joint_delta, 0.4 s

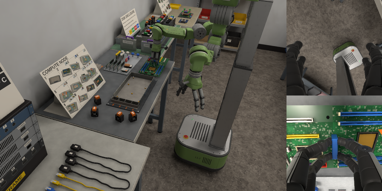R joints -27 5 53 41 138 122 71, 511 25 51, 0 0 -100, -7 100 0, 5, tips 18 -9 146, 18 12 146, -18 11 146, -18 -10 146. L joints 86 -18 86 47 66 -154 125, 115 607 179, 0 0 -100, 81 -58 0, 126, tips 18 74 147, 18 -74 147, -18 -74 147, -18 74 147. Torso joints 736. Base. Camera -4 1575 863, 30 -76 -58, -92 -39 4

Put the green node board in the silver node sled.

R500497519500487524486495t500536475i500453461m500453461r500547460 L500500500501500500500500 B500500500
